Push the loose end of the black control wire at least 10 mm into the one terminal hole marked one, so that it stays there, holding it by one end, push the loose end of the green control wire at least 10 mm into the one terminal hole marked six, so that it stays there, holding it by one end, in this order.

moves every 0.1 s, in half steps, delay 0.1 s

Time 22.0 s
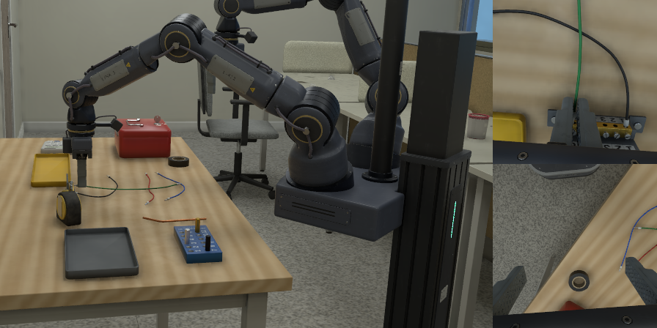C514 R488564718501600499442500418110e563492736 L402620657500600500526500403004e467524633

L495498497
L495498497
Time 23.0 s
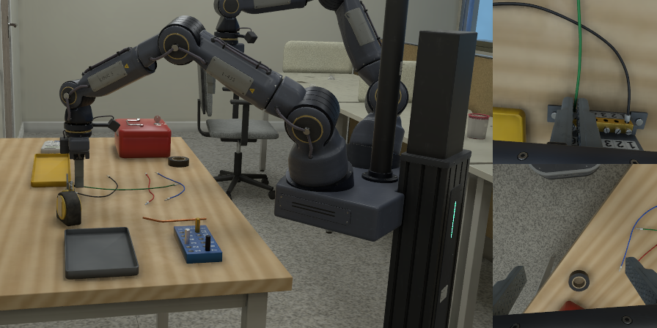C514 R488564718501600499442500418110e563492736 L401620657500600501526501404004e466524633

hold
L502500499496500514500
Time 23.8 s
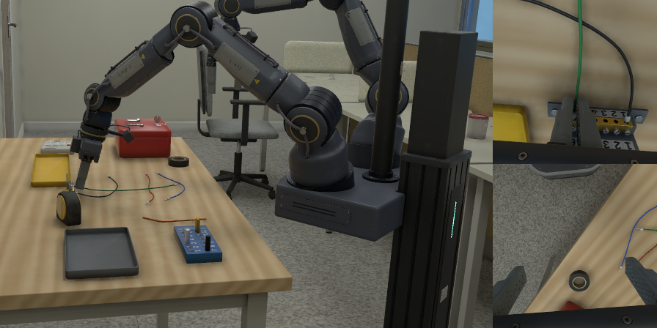C514 R488564718501600499442500418110e563492736 L401621657476597494526500404007e472515638

L502502499
hold
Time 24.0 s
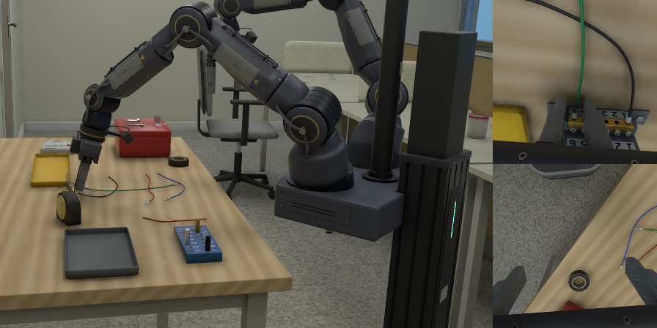C514 R488564718501600499442500418110e563492736 L401621657476597494526500404018e472516638

hold
hold
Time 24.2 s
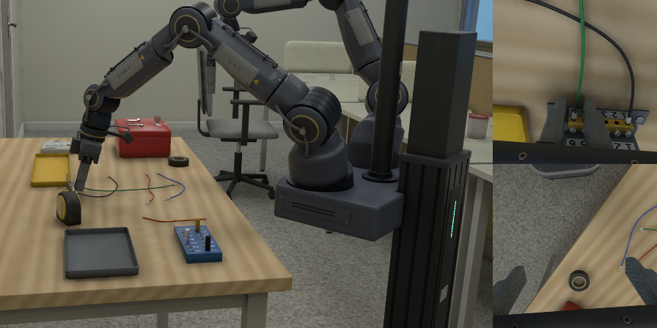C514 R488564718501600499442500418110e563492736 L401621657476597494526500404018e472516638

hold
hold
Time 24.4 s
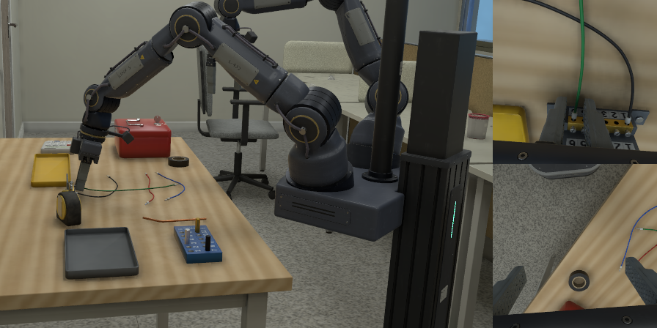C514 R488564718501600499442500418110e563492736 L401621657476597494526500404018e472516638

hold
hold
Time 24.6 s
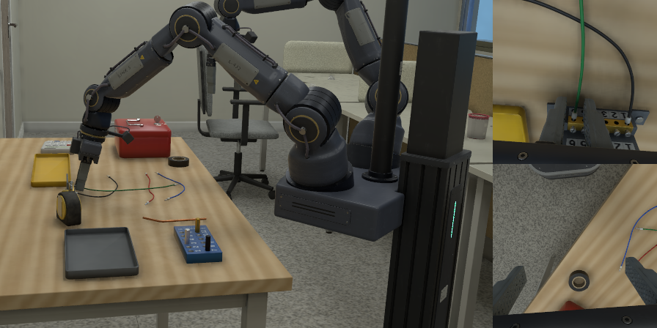C514 R488564718501600499442500418110e563492736 L401621657476597494526500404018e472516638

L504482501498500501510
L507462502500500500540
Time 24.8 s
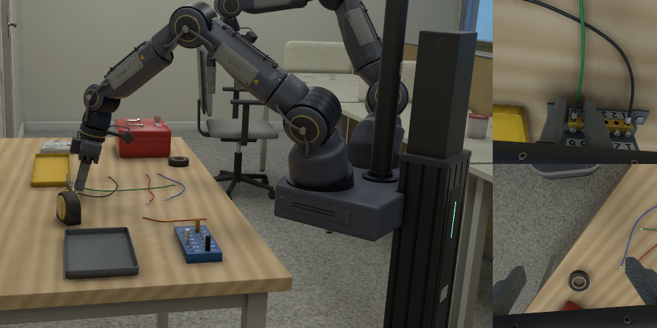C514 R488564718501600499442500418110e563492736 L401620657476597493526500404018e473515638

L518442505502500491540
L531432508505498482540
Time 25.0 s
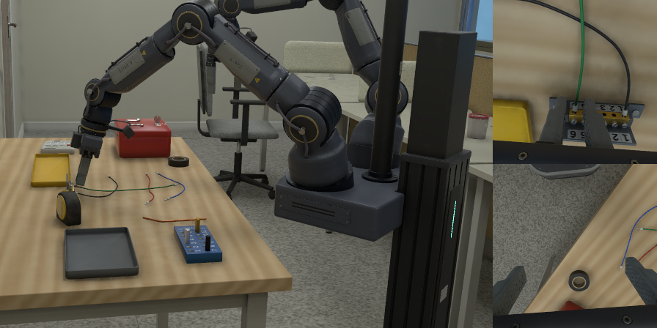C514 R488564718501600499442500418110e563492736 L402615657478597494526500404033e474512637

L538436510507500479540
L540448509506500477540
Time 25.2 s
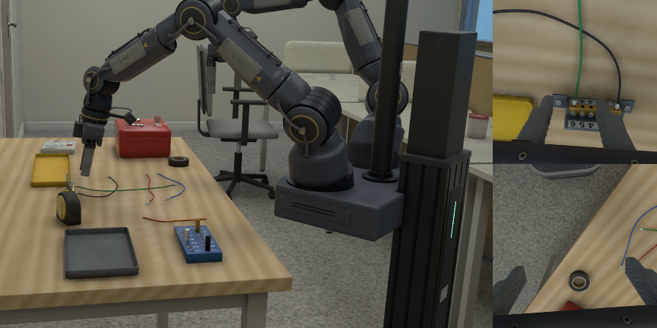C514 R488564718501600499442500418110e563492736 L406608658486599496527500404061e476509634

L536462509506500477540
L527474509507500479534
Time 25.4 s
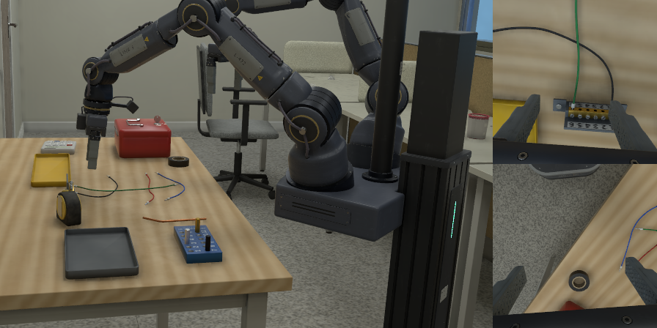C514 R488564718501600499442500418110e563492736 L409605659492600498526500404083e477509633

L518488505504500486500
L509494502
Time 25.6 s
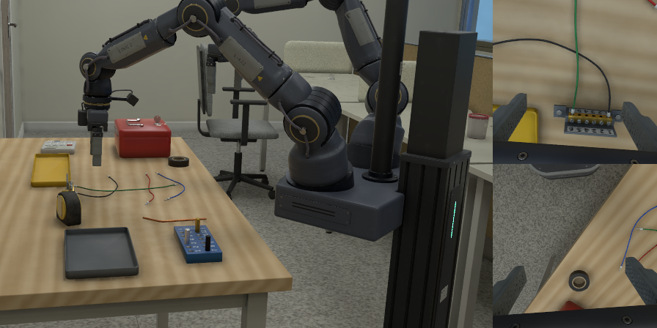C514 R488564718501600499442500418110e563492736 L411602660498600500526500404110e477509632

hold
hold
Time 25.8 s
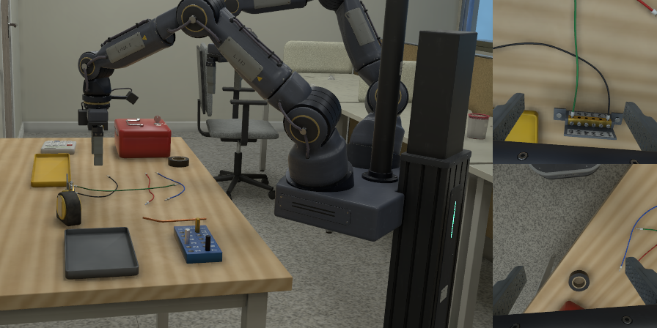C514 R488564718501600499442500418110e563492736 L412602660500600500526500404110e476509632

hold
hold
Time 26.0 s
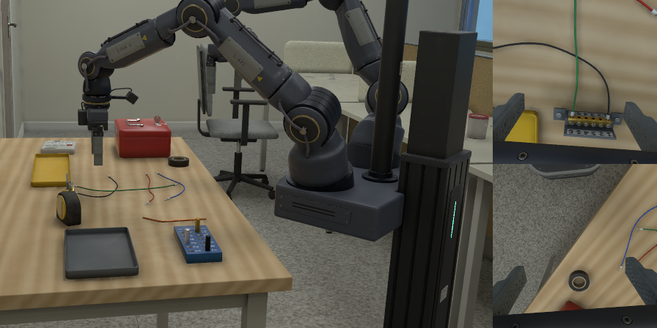C514 R488564718501600499442500418110e563492736 L412602660500600500526500404110e476509632

hold
hold
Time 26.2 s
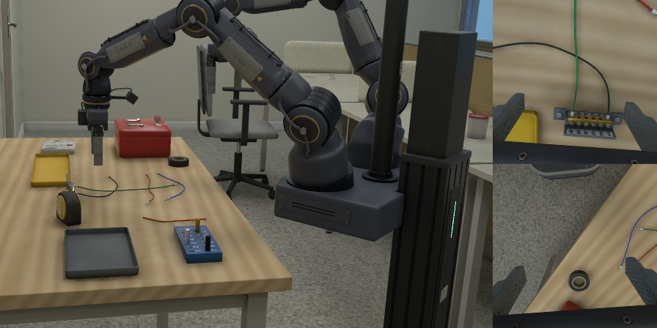C514 R488564718501600499442500418110e563492736 L411602660500600500527500404110e476509632

hold
hold
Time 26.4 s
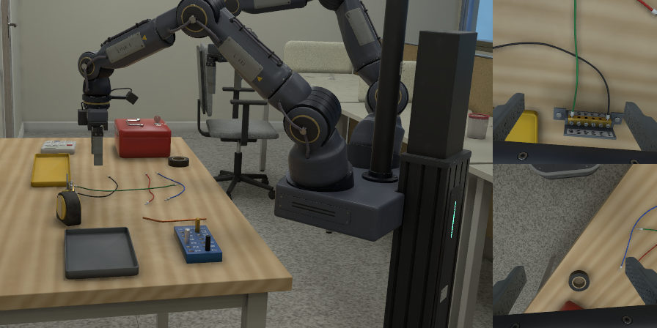C514 R488564718501600499442500418110e563492736 L411602660500600500527500404110e476509632

done
